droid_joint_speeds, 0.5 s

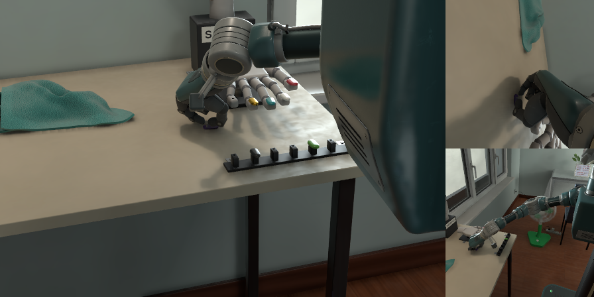R joints 67 1 -87 61 32 -54 20, 665 139 7, 30 -32 -90, 68 73 -3, 1, tips 18 35 107, 19 59 108, 6 43 74, -10 40 66, -22 39 60. Torso joints 641. Base. Camera -444 301 534, 88 -15 -46, -17 -98 -2

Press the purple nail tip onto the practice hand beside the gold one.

[-0.01, 0.00, 0.00, -0.02, -0.01, 0.02, 0.00, 0.99, 0.000, 0.000, 0.000, 0.000, 0.000, 0.000, 0.000, 0.000, 0.000, 0.000, 0.000, 0.000, 0.000, 0.000, 0.000, 0.000, 0.000, 0.000, 0.000]
